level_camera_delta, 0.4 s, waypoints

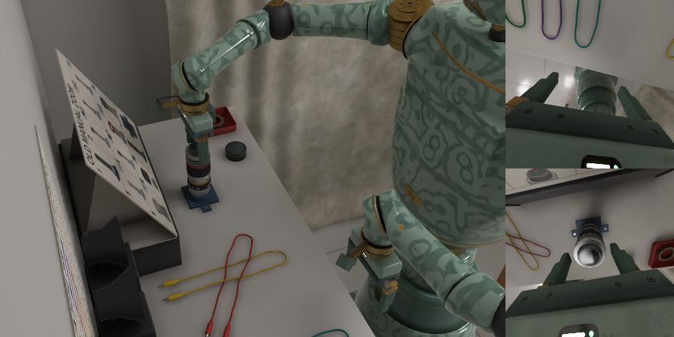R -116 909 1049, 0 100 0, -42 0 91, 73. L 251 956 692, 0 100 0, -40 0 92, 110. Base. Camera 1874, 1 68 73, 100 -2 0

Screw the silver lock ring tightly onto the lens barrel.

R500500499500432500464 L500500500 B500500500
